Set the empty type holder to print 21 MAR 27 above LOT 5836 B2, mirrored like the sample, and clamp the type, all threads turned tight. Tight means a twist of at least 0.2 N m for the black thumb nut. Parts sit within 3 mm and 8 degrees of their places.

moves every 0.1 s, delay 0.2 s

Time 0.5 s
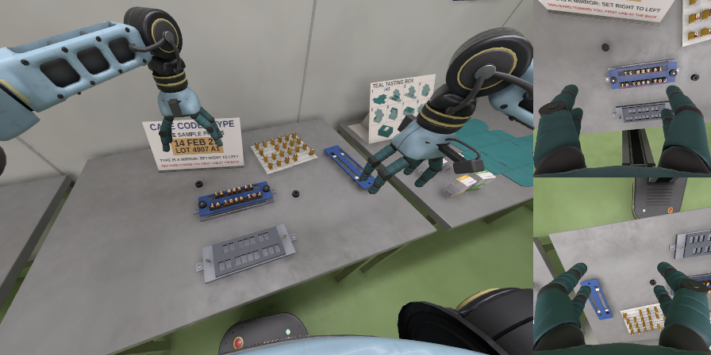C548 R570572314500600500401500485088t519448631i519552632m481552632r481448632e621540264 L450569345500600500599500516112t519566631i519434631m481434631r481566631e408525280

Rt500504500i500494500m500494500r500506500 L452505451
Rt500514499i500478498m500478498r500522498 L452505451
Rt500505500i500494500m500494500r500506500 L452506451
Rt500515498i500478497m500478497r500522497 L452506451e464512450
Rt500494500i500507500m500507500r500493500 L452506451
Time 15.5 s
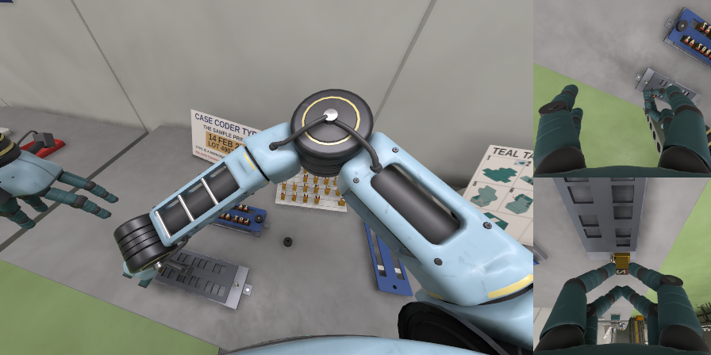C548 R429614286454588513471500404010t519487630i519514630m481505630r481495630e522534300 L403575299500600500599500516112t519566631i519434631m481434631r481566631e373542232

hold
R502501499499500501500
R503504498e502510504
R503507498e501515505
R502510498499500500500e501517505
R502512499e500517504
R501513499e499518503
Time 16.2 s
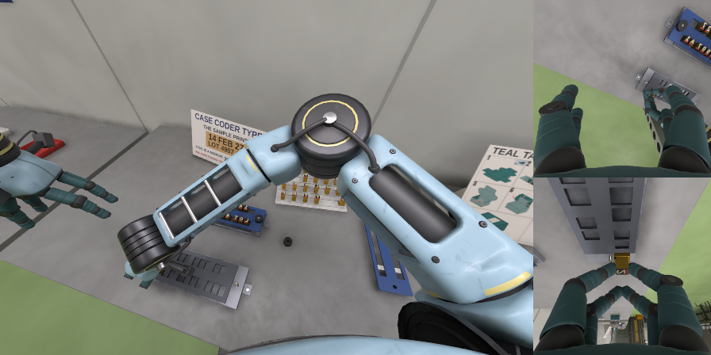C548 R430616285453587513472499404010t519487630i519514630m481505630r481495630e522538301 L403575299500600500599500516112t519566631i519434631m481434631r481566631e373542232

R501512499e500518503
R501510499e501517503
R502508499e502515503
R502506499e501512502
Re500509501
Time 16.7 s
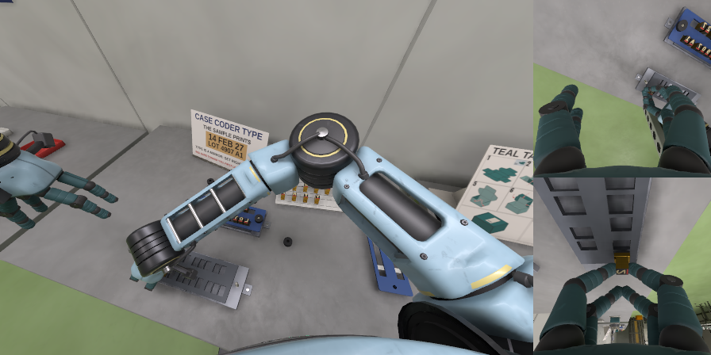C548 R430621285453588512472498404010t519487630i519514630m481505630r481495630e523545303 L403575299500600500599500516112t519566631i519434631m481434631r481566631e373542232

R501501499
hold
hold
Rt500510496i500483493m500485492r500515492
Rt500503499i500494498m500495498r500505498
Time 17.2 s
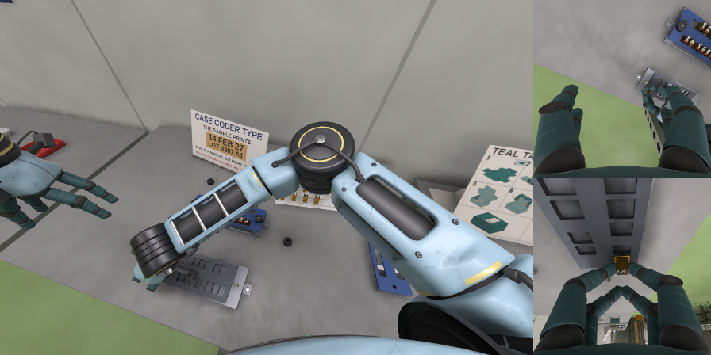C548 R430622285453588512472498404010t519487630i519514631m481505630r481495630e523547303 L403575299500600500599500516112t519566631i519434631m481434631r481566631e373542232

Rt500499500i500501500m500501500r500499500e501507501
Rt500497500i500503500m500503500r500497500
Rt500495500i500505500m500505500r500495500
Rt500492500i500508500m500511500r500489500
Rt500495500i500505500m500511500r500489500
Rt500498500i500501500
Rm500505500r500495500
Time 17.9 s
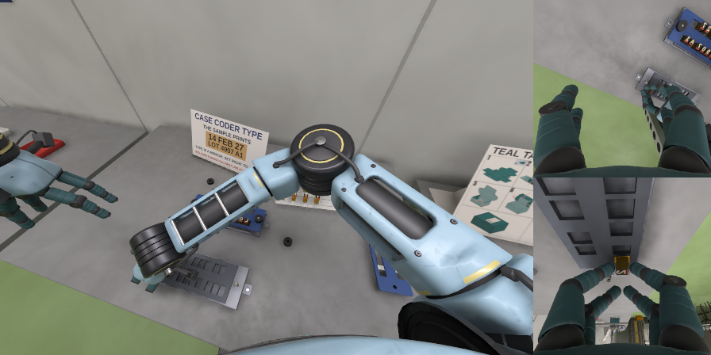C548 R430622285453588512472498404024t519480631i519520631m481513630r481487630e524548303 L403575299500600500599500516112t519566631i519434631m481434631r481566631e373542232

R501498499e502503501
Rm500501501r500499501e501507501
R501496499
R501494499
R501490499
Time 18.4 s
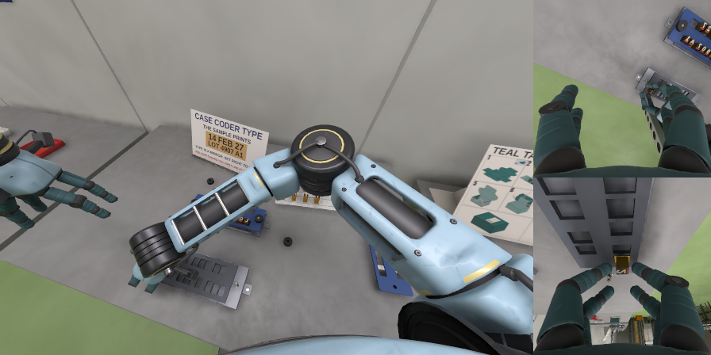C548 R430622285453588512472498404024t519479630i519520631m481520631r481480631e524550304 L403575299500600500599500516112t519566631i519434631m481434631r481566631e373542232

R503486500
R508484504
R515484510
R529487521500499500500
R541492531500498500500
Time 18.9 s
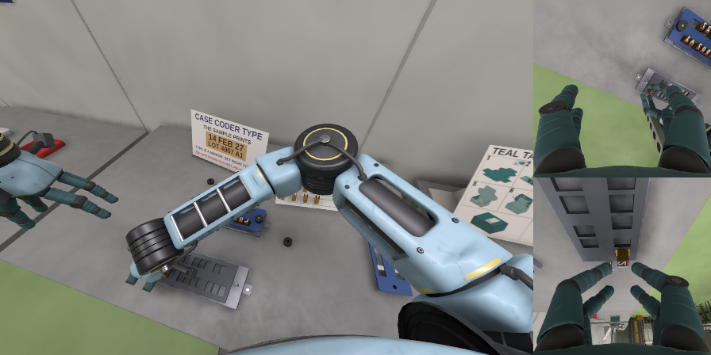C548 R430618286453588512472498404024t519480630i519520631m481520631r481480631e526548304 L403575299500600500599500516112t519566631i519434631m481434631r481566631e374542232

R551496538t500500501
R554499541500498500500e559493515
R556500542501498500500
R556500542501497499500
R556500541
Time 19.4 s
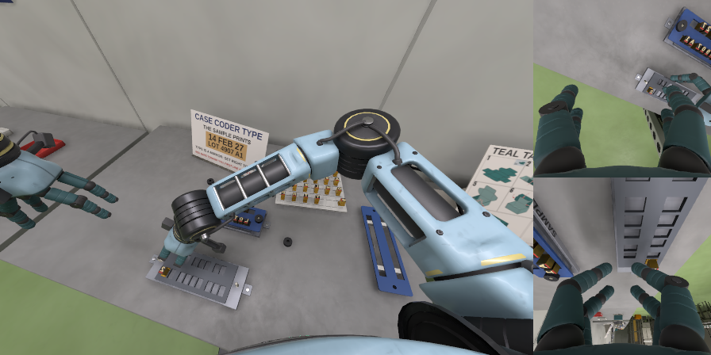C548 R449614300452587511474498404024t519479631i519520631m481520631r481480631e549544312 L403575299500600500599500516112t519566631i519434631m481434631r481566631e373542232

R556500542500498499500
R556500542500498500500e557498493
R556500543500498500500
R556500542501497500500
R556500542
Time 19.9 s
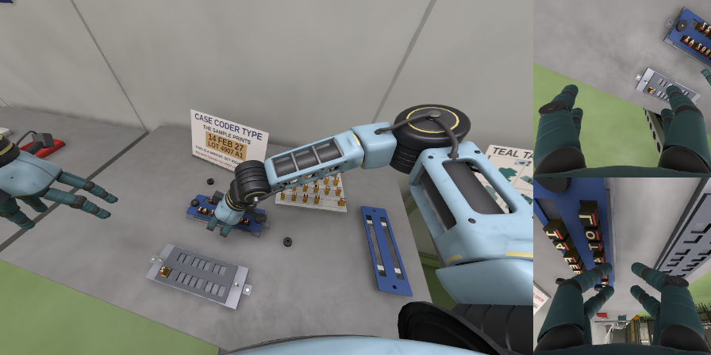C548 R470614316452587510477498403024t519479631i519520631m481520631r481480631e569544311 L403575299500600500599500516112t519566631i519434631m481434631r481566631e373542232

R556500541500498499500
R556500542500498499500
R556500542
R555500542501498500500
R555500542501497500500
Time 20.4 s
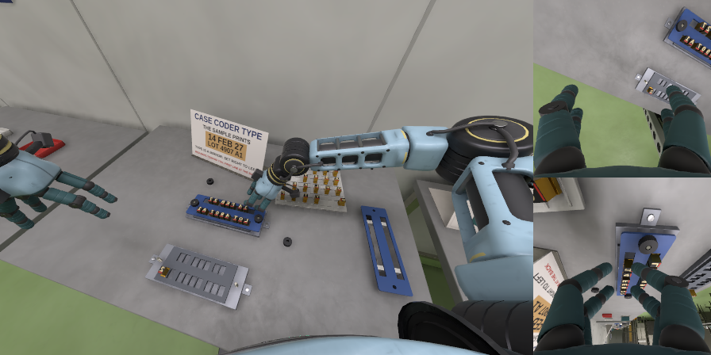C548 R493614334452587508480499402024t519479631i519520631m481520631r481480631e589546304 L403575299500600500599500516112t519566631i519434631m481434631r481566631e373542232

R555500542
R555500542501498499500e512503491
R555500541501498499500
R551500538501498499500
R546502534501498500500
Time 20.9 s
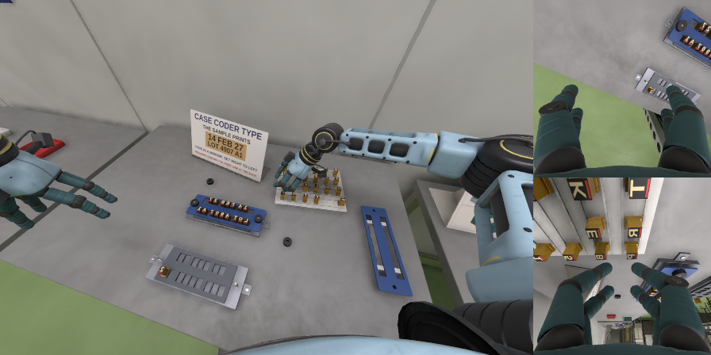C548 R516614352452587507483499401024t519479631i519520631m481520631r481480631e599550298 L403575299500600500599500516112t519566631i519434631m481434631r481566631e373542232

R536505527
R525509518
R513510510
R506511504500500499500
R502511501
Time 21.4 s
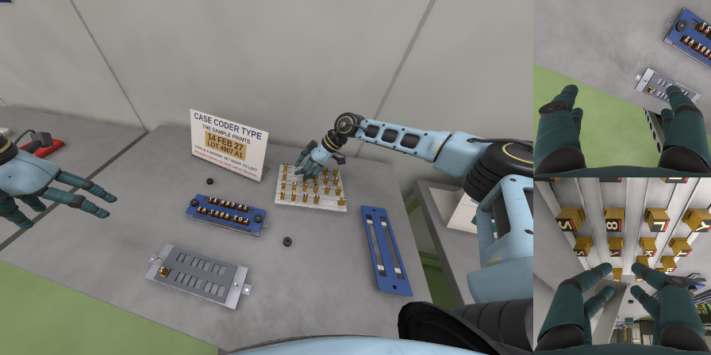C548 R535616366451587506486500401024t519479631i519520631m481520631r481480631e600552297 L403575299500600500599500516112t519566631i519434631m481434631r481566631e373542232

R500512499
R500511498
R500508499
R500505499
R500502499
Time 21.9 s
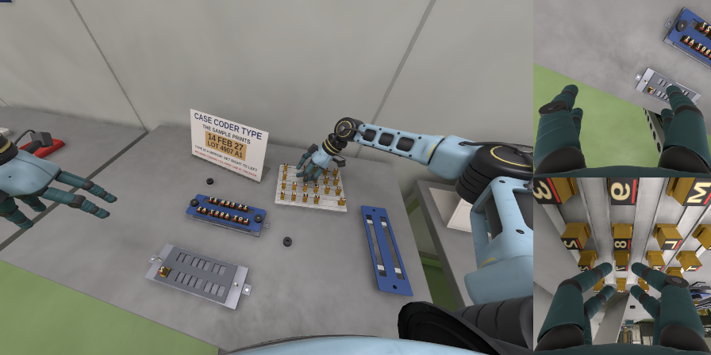C548 R536621366452588506486500401024t519479631i519520631m481520631r481480631e599554298 L403575299500600500599500516112t519566631i519434631m481434631r481566631e373542232

hold
hold
Rt500506500i500496501m500494500r500506500
hold
Rt500506500i500495500
Rt500506500i500494500m500494500r500506500
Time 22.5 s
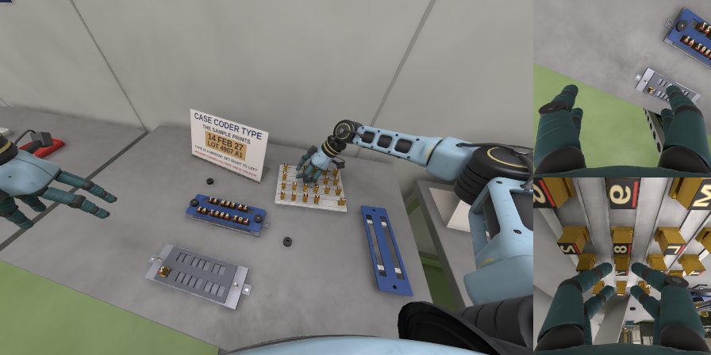C548 R536622367452588506486500401020t519482632i519518631m481518631r481482631e599554298 L403575299500600500599500516112t519566631i519434631m481434631r481566631e373542232

Rt500506500i500494500m500494500r500506500
Rt500501500i500499500m500494500r500506500
Rt500500499m500494500r500506500
Rm500494500r500506500
Rt500509497i500488496m500493497r500507497
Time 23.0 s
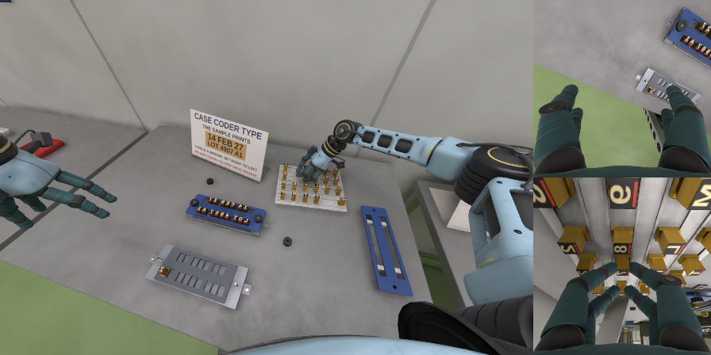C548 R536622367452588506486500401013t519486632i519516632m481509631r481491631e599554298 L403575299500600500599500516112t519566631i519434631m481434631r481566631e373542232

Rt500515495i500480492m500486492r500514492
R500498499t500519492i500474487m500480487r500520487
R501490499t500517492
R499480498i500474487
R493474493
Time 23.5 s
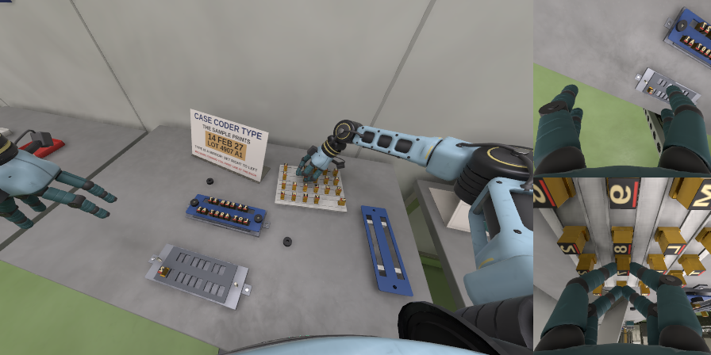C548 R536622367452588506486500401010t519489631i519515632m481505630r481495630e599554298 L403575299500600500599500516112t519566631i519434631m481434631r481566631e373542232

R484474486m500482489
R471481476500501500500
R458488468500502500500
R449494461500502501500e494489504
R446497458500502501500e489490508
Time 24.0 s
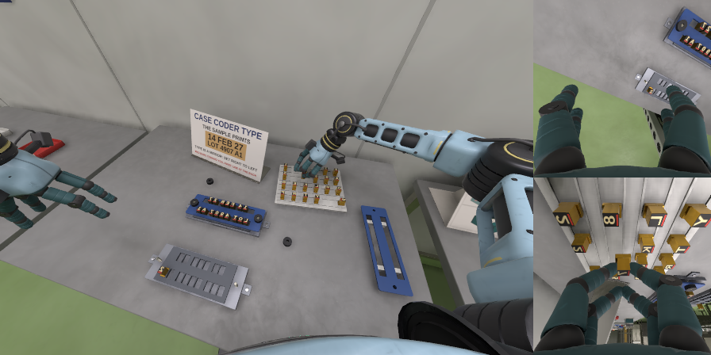C548 R529613362452588507485500401010t519489631i519515632m481505630r481495630e600550297 L403575299500600500599500516112t519566631i519434631m481434631r481566631e373542232

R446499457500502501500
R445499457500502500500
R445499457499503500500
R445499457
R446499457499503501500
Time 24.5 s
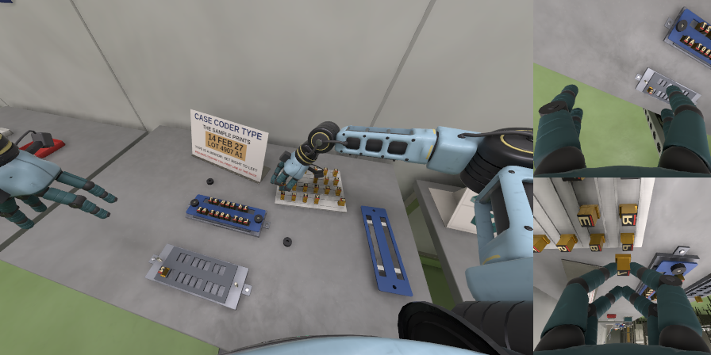C548 R506613345453588509482500402010t519489631i519515632m481505630r481495630e594546301 L403575299500600500599500516112t519566631i519434631m481434631r481566631e373542232

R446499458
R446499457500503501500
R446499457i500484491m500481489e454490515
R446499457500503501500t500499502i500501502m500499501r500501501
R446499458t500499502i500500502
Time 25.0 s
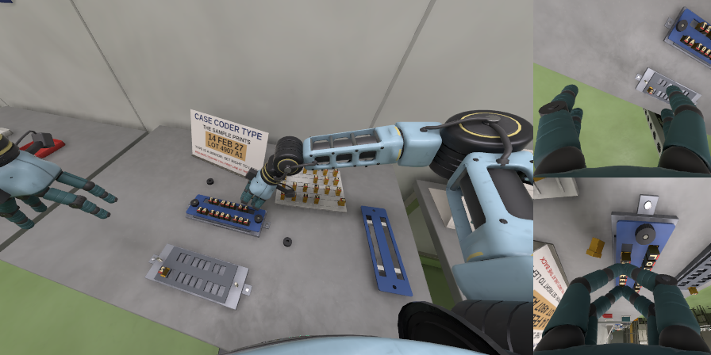C548 R482613328453588510478500402000t519495628i519506629m481505630r481495630e579543309 L403575299500600500599500516112t519566631i519434631m481434631r481566631e373542232

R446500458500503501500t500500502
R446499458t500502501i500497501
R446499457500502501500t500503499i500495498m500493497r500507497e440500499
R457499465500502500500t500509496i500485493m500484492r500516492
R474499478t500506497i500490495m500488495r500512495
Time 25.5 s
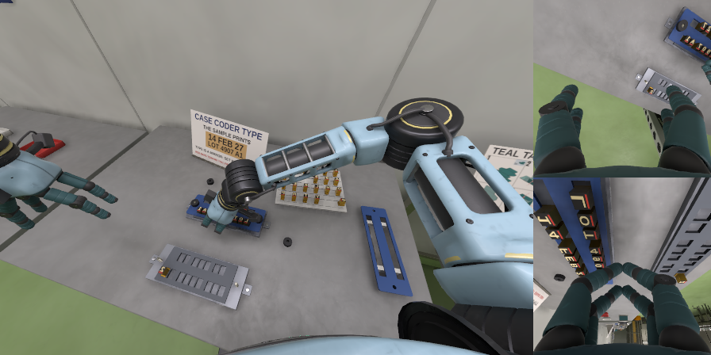C548 R459613311453588512474500403000t519494631i519508632m481507632r481493632e555542312 L403575299500600500599500516112t519566631i519434631m481434631r481566631e373542232

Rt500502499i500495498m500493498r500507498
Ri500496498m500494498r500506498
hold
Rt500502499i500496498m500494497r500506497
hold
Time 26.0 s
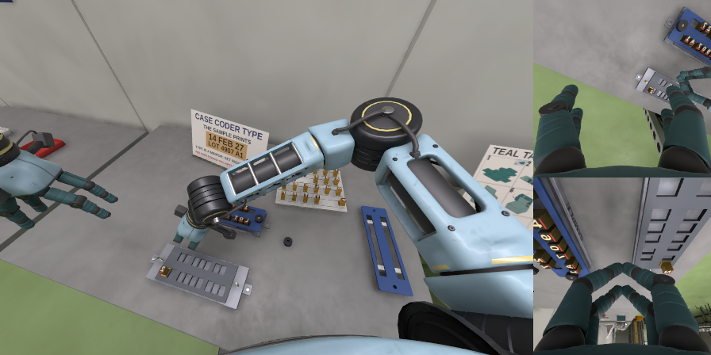C548 R450613304454588513473500404000t519494631i519507631m481506632r481494632e547541311 L403575299500600500599500516112t519566631i519434631m481434631r481566631e373542232

R503498501500500499500t500500499i500498498m500496497r500504497
R509494506499500497500t500489501i500509501m500509500r500491500
R518489514498500494500t500475501i500525501m500525500r500474500
R529484523498500491500t500469501i500531501m500532500r500468500
R537479530497500488500
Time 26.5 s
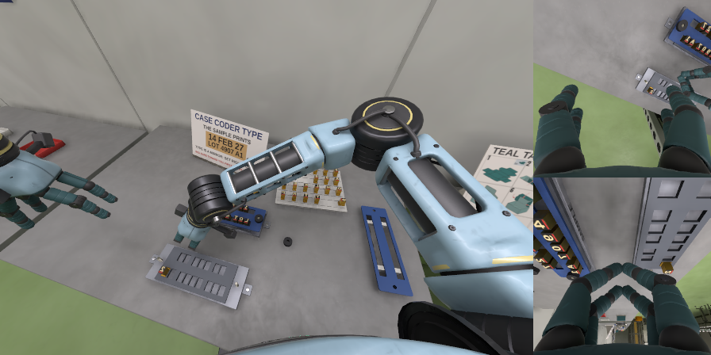C548 R451612305455589512473500404005t519489631i519510631m481509631r481491631e549540311 L403575299500600500599500516112t519566631i519434631m481434631r481566631e373542232

R541476534497500486500t500488499
R543475536496500485500m500506499
R544475536496500484500i500502499
R544475536496500484500
R544475536496500484500t500501500m500499500r500501500
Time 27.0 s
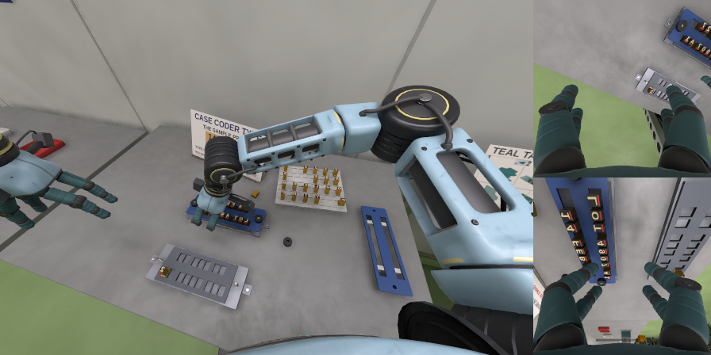C548 R467603318472596508473500404061t519461631i519538632m481539631r481462631e559536311 L403575299500600500599500516112t519566631i519434631m481434631r481566631e373542232

R543476534496500485500r500501500
R539478532496500486500
R534482527497500488500
R526486521498500491500
R519490514499500493500
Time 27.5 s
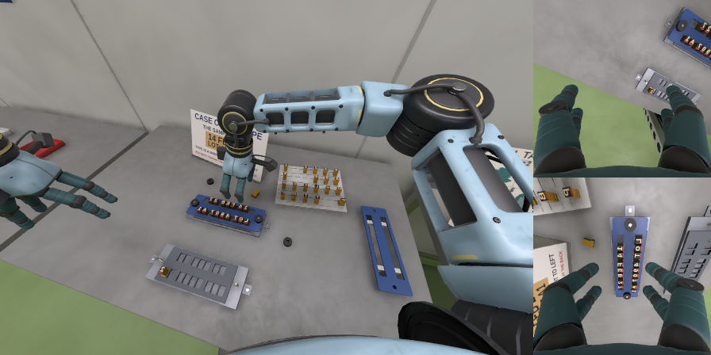C548 R485593332492600502473499404060t519462631i519538631m481538631r481462631e563532310 L403575299500600500599500516112t519566631i519434631m481434631r481566631e373542232

R511494507
hold
hold
hold
hold
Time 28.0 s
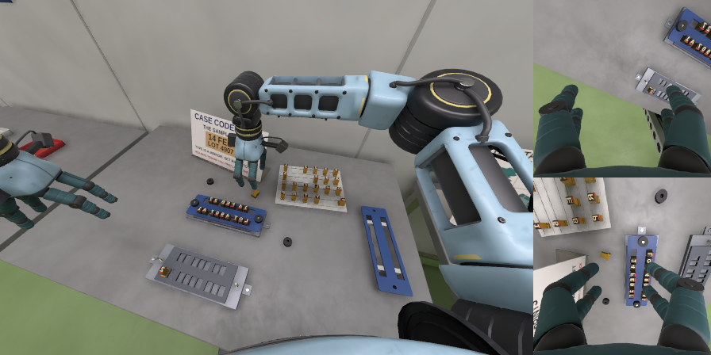C548 R491590337500600500473500404060t519462631i519538631m481538631r481462631e563531309 L403575299500600500599500516112t519566631i519434631m481434631r481566631e373542232

hold
R502500499
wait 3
R501500499500493501500t500509500i500490500m500491500r500509500
R501502499500484502500t500512500i500488500m500488500r500512500
R501504498500473503500t500512500i500488500m500488500r500512500
R501506497500464504500t500511500i500488500m500488500r500512500
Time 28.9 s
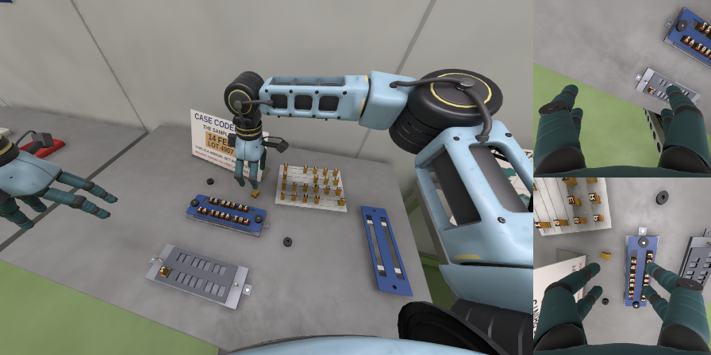C548 R491591337499600500480500402047t519469631i519532631m481532631r481467631e563532309 L403575299500600500599500516112t519566631i519434631m481434631r481566631e373542232

R501506497500458505500t500507498i500489498m500489497r500511497
R501506498500456505500t500504500i500496500m500496500r500505500
R502507498499455505500t500507498i500490497m500490497r500511497
R503507498498455504500t500515495i500480492m500479492r500521492e503511502
R504507499497455504500t500503499i500495499m500495499r500505499e501510502
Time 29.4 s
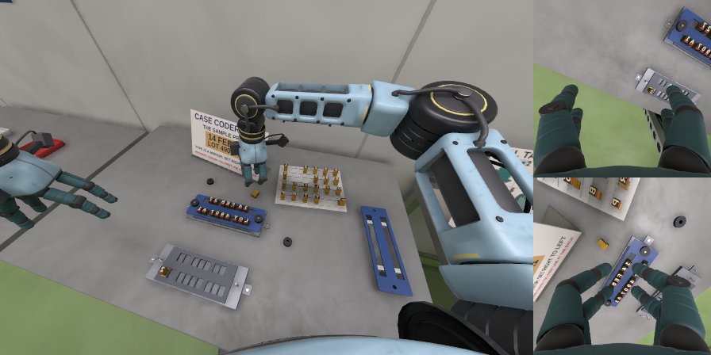C548 R491593336494600497537500407024t519480631i519520630m481520630r481481630e566536310 L403575299500600500599500516112t519566631i519434631m481434631r481566631e373542232

R505507500497455504500t500495502i500506503m500506503r500493503
R505507501497455504500i500512505r500487505
R506507501496455503500m500509503
R506507502496455502500
R506507502496455502500
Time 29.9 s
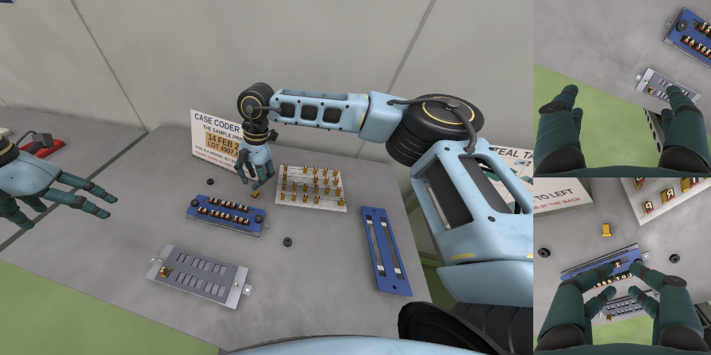C548 R492597336493599488587500450022t519480631i519519631m481519631r481481631e566541311 L403575299500600500599500516112t519566631i519434631m481434631r481566631e373542232

R505507503496455501500
R505506504495455501500
R505507505495455500500
R505507506495455499500
R505507507496455498500
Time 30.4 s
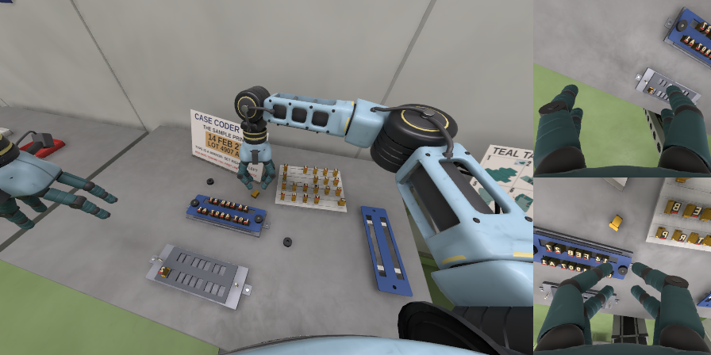C548 R494600338503598479599500514024t519480631i519520631m481521631r481480631e560545312 L403575299500600500599500516112t519566631i519434631m481434631r481566631e373542232

R505507507496454498500
R504507508497454497500
R503507508497455497500
R502507509497455496500
R502506509498455496500
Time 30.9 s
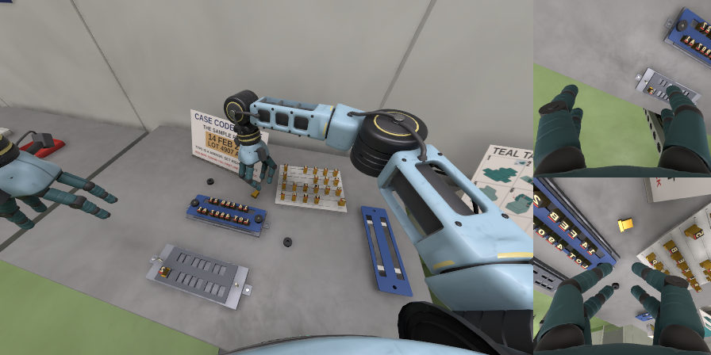C548 R496603342520596480570500572024t519480631i519520631m481521631r481480631e550547312 L403575299500600500599500516112t519566631i519434631m481434631r481566631e373542232

R501506509498455496500
R500506509499455495500
R499507509499454495500
R499507509500454495500
R498507508501455495500
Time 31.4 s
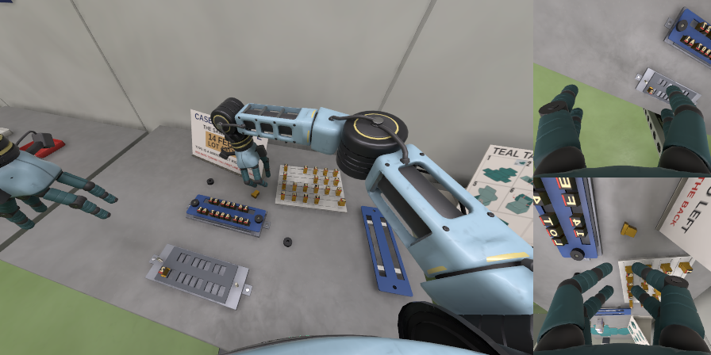C548 R496606346535594496511500599024t519480631i519520631m481521631r481480631e544547311 L403575299500600500599500516112t519566631i519434631m481434631r481566631e373542232

R498508508502455495500
R497510507502455496500
R497512507502456496500
R497516506502459497500
R498520505502463497500
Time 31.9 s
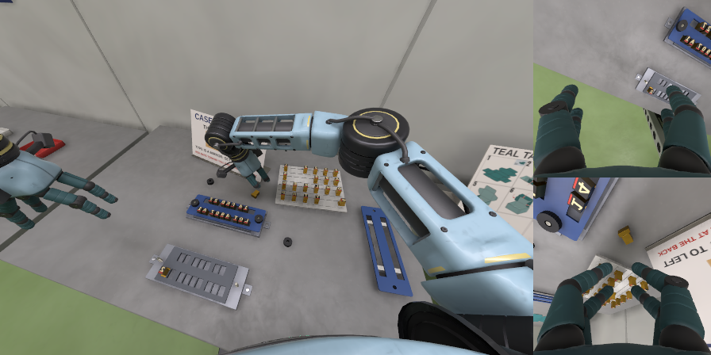C548 R495610351535591522447500585024t519480631i519520631m481521631r481480631e546545311 L403575299500600500599500516112t519566631i519434631m481434631r481566631e373542232

R498523503502472498500
R499523502502482499500
R500516500
hold
R501502499
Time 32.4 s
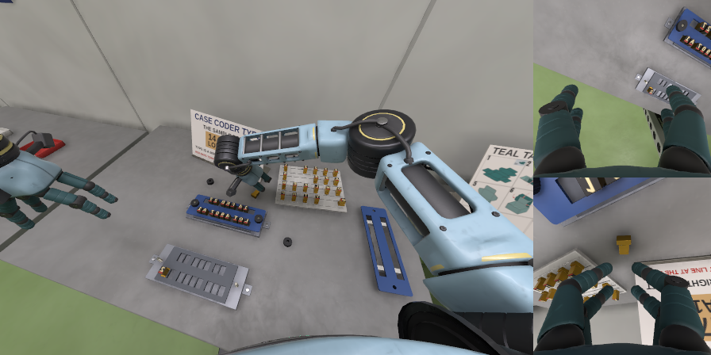C548 R494619353527589537419500559024t519480631i519520631m481521631r481480631e549547312 L403575299500600500599500516112t519566631i519434631m481434631r481566631e373542232

hold
hold
R500508500
R499517500
R499522500
R500520499
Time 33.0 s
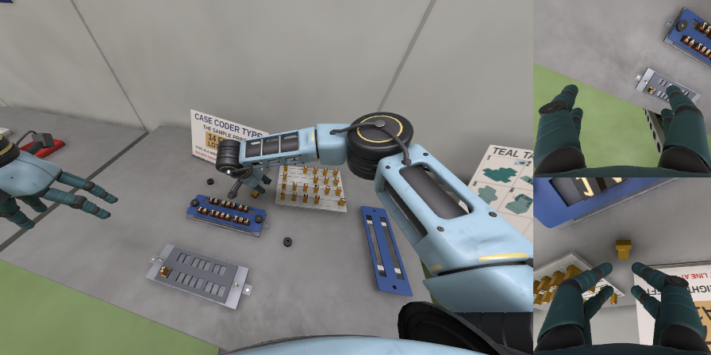C548 R493622353527589537419500559024t519480631i519520631m481521631r481480631e549549312 L403575299500600500599500516112t519566631i519434631m481434631r481566631e373542232

R501515500
R501510499
hold
R501502499
R501501499
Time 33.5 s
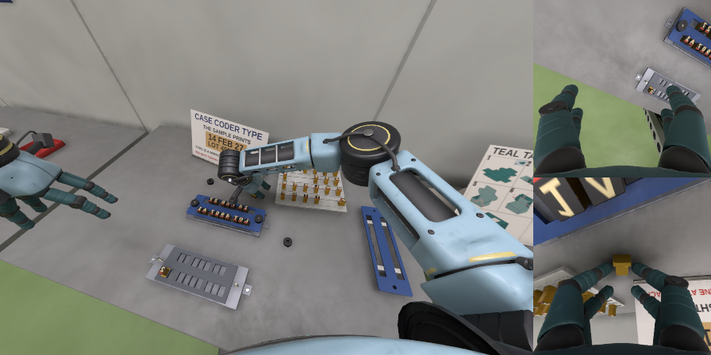C548 R493628353527589537419500559024t519480631i519520631m481521631r481480631e547552312 L403575299500600500599500516112t519566631i519434631m481434631r481566631e373542232

hold
R501501499499500500500t500499500
hold
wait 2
Rt500504500i500495500m500495500r500506500
hold
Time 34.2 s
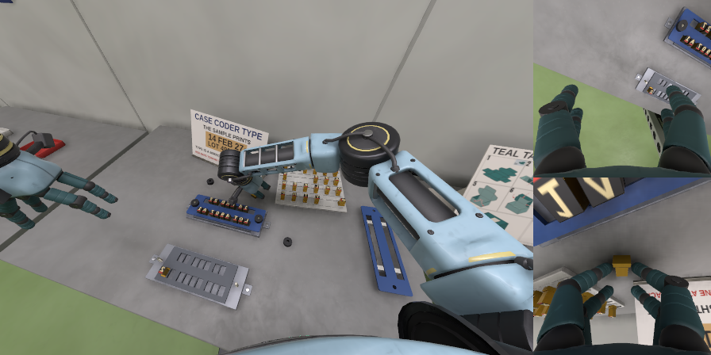C548 R493628353527589536419500559024t518479631i519520631m481521631r481480631e547552312 L403575299500600500599500516112t519566631i519434631m481434631r481566631e373542232

Rt500505500m500495500
Rt500505500i500495500m500495500r500506500
Rt500505500i500495500m500495500
Rt500505500i500495500
Rt500501499i500498499m500499499r500502499
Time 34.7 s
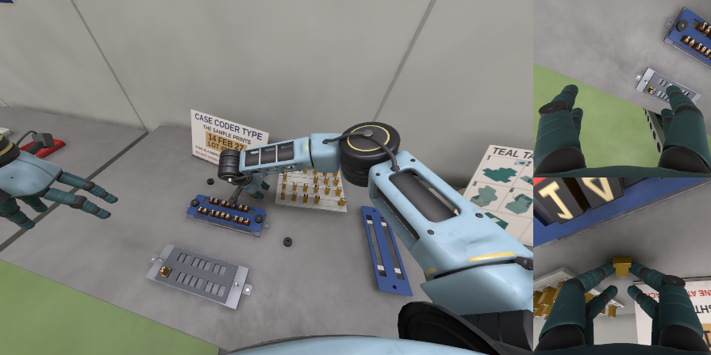C548 R493628353526589536419500559014t518486631i519516631m481514631r481487631e547552312 L403575299500600500599500516112t519566631i519434631m481434631r481566631e373542232

Rt500509496i500484493m500487494r500514493
Rt500516492i500473486m500476487r500525486
Rt500517491i500472485m500476486r500524485
Rt500517492i500473486m500480488r500520488
Ri500474487m500481489r500519489
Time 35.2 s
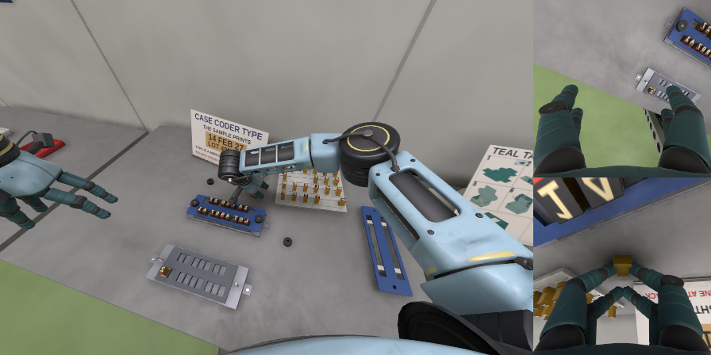C548 R493628353526589536419500559010t518488630i519514630m481506628r481496628e547552312 L403575299500600500599500516112t519566631i519434631m481434631r481566631e373542232

R502495499i500473486m500480488
R502486499r500519488
R507478494500502500500t500514494i500476489m500483491r500516491
R516476486500506500500t500508497i500484494m500491496r500509496
R529480475500511500500t500507498i500486495m500493497r500507497
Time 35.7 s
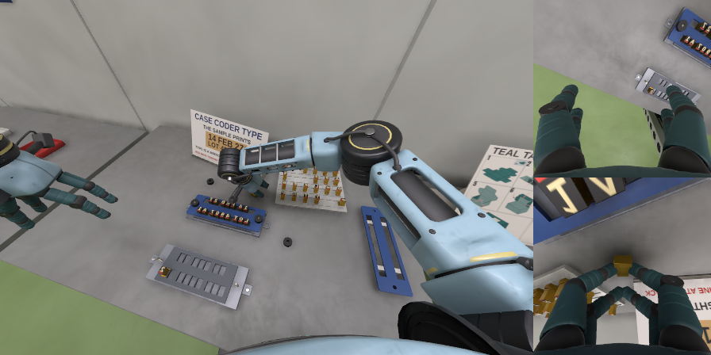C548 R493625353527589536419500559010t518488630i519514630m481506628r481496628e548550312 L403575299500600500599500516112t519566631i519434631m481434631r481566631e373542232

R540487465500516500500t500509496i500483493m500490495r500510495
R548493458500520500500t500511496i500481492m500488494r500512494e536488500
R552497454500522500500t500513495i500480491m500486493r500514493
R553499453500522499500t500514494i500478489m500484491r500515491
R553501452499522499500t500515493i500476488m500483490r500517490
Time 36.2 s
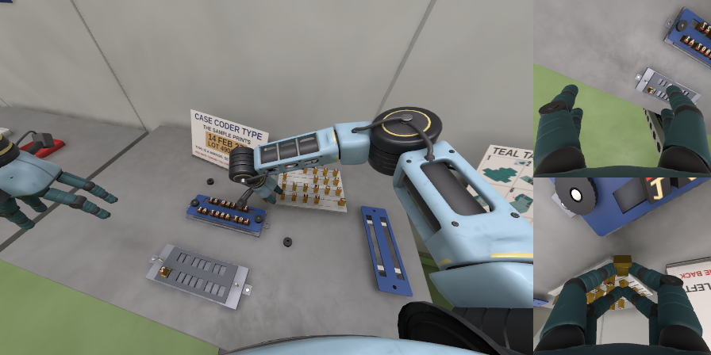C548 R509620339533589530434499575010t518487630i519514631m481507629r481495628e562545312 L403575299500600500599500516112t519566631i519434631m481434631r481566631e373542232

R549506456499520499500t500514494i500477489m500484491r500516491
R542513462499518499500i500478489r500515492
R530519473499513499500
R518522484
R508519492500504500500t500513494m500485492
